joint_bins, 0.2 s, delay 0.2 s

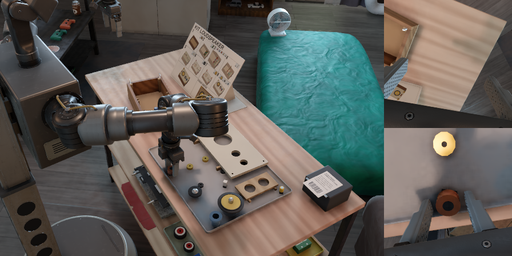R joints 98 38 -120 131 -66 -11 3, 383 -261 831, 0 0 -100, -7 -100 0, 47. L joints -39 140 44 100 -75 35 139, 503 383 1103, 0 0 -100, 0 100 0, 110. Torso joints 698. Base. Camera -167 -1147 1892, 45 62 -64, 81 -58 1

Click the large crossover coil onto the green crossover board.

128 128 128 128 128 128 128 0 128 128 128 128 128 128 128 255 128 128 128 128
